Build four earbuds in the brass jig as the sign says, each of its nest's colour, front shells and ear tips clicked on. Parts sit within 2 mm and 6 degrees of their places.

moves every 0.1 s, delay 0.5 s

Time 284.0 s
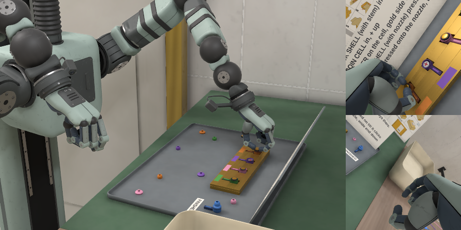C522 R461598445500600500583500444010t514523590i514556592m506536562r492534555e375555459 L552635520501600499418501557002t514472590i515451591m506463558r492466551e513551592

hold
Lt501498499i500502500
L500499501500501500500t501499499i500501500
Lt500501500i500500499
L500500501500501500500i500499499
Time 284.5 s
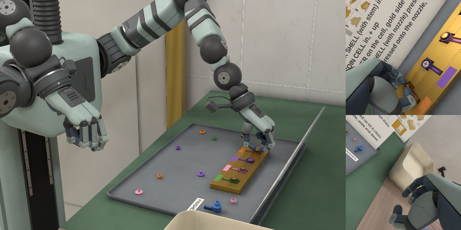C522 R461598445500600500583500444010t514523590i514556592m506536562r492534555e375555459 L552635520501600499418501557002t514472590i515451591m506463558r492466551e513551592

hold
Lt500502500i500496500m500500501r500500501
L499498501t500505500i499494501m500500502r500500502
L499496501t500504500m500500503r500500503
L499493503m500500503
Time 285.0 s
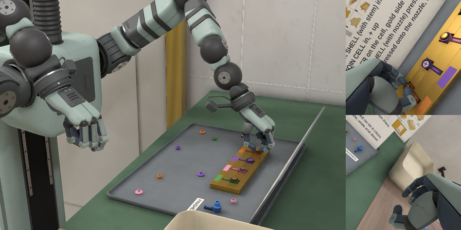C522 R461598445500600500583500444010t514523590i514556592m506536562r492534555e375555459 L552635520501600499418501558002t515472590i515451592m506464558r492466551e513551592

L498494512500498500500r500500502
L497497523500496500500e502497518
L495500538500493500500e502497528
L494502548500492500500
L493504549500492500500
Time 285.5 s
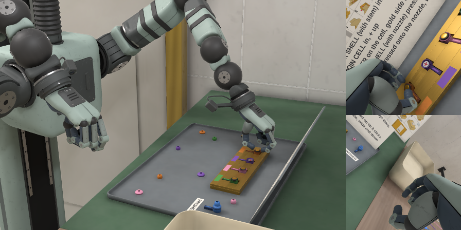C522 R461598445500600500583500444010t514523590i514556592m506536562r492534555e375555459 L552634520501600499419501558009t514476590i515446592m506464560r492466553e513551592

L493506544500492500500
L495507534500494500500
L497506524500496500500
L498503513
hold
